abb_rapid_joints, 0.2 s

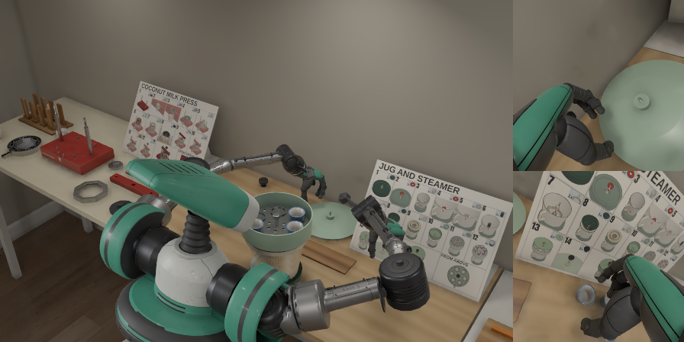R joints 133 55 -121 107 70 -66 74, 589 -246 124, -1 0 -100, 96 -29 -1, 41, tips 15 9 124, 15 85 125, 6 44 74, -10 40 66, -22 39 59. L joints 106 15 -104 44 94 -48 14, 756 96 73, -1 0 -100, -95 31 1, 43, tips 15 -18 124, 24 -75 126, 6 -76 125, -10 -40 66, -22 -39 60. Torso joints 176. Base. Camera -666 -752 1234, 67 51 -54, 60 -80 -2
T_ROB_R: MoveAbsJ [132.6,54.6,-121.2,106.9,69.6,-66.1,73.5], vmax, fine, tool0;
T_ROB_R: g_MoveTo 40.8;
T_ROB_R: Set_thumb [14.9,8.7,124.2];
T_ROB_R: Set_index [14.9,85.5,125.4];
T_ROB_R: Set_middle [6.2,43.6,73.9];
T_ROB_R: Set_ring [-10.0,39.9,65.9];
T_ROB_R: Set_little [-21.7,39.0,59.3];
T_ROB_L: MoveAbsJ [105.8,15.2,-103.6,44.3,93.6,-47.7,13.6], vmax, fine, tool0;
T_ROB_L: g_MoveTo 43.2;
T_ROB_L: Set_thumb [14.8,-17.5,124.4];
T_ROB_L: Set_index [23.6,-75.4,125.7];
T_ROB_L: Set_middle [6.0,-76.0,125.2];
T_ROB_L: Set_ring [-10.0,-39.9,65.9];
T_ROB_L: Set_little [-21.7,-38.8,59.6];
Set_torso [176.1];
Set_base [0.0,0.0,0.0];

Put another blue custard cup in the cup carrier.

T_ROB_R: MoveAbsJ [128.3,54.0,-123.9,102.1,66.0,-59.7,73.5], vmax, fine, tool0;
T_ROB_R: g_MoveTo 40.7;
T_ROB_R: Set_thumb [15.0,8.4,124.2];
T_ROB_R: Set_index [15.0,85.6,125.4];
T_ROB_R: Set_middle [6.2,43.7,74.0];
T_ROB_R: Set_ring [-10.1,40.6,65.6];
T_ROB_R: Set_little [-21.5,38.9,59.3];
T_ROB_L: MoveAbsJ [106.1,15.4,-103.6,44.5,93.6,-47.8,13.7], vmax, fine, tool0;
T_ROB_L: g_MoveTo 43.3;
T_ROB_L: Set_thumb [14.9,-18.0,124.4];
T_ROB_L: Set_index [23.6,-75.7,125.7];
T_ROB_L: Set_middle [6.0,-75.7,125.2];
T_ROB_L: Set_ring [-10.0,-40.0,65.4];
T_ROB_L: Set_little [-21.5,-38.8,59.6];
Set_torso [175.3];
Set_base [0.0,0.1,0.0];
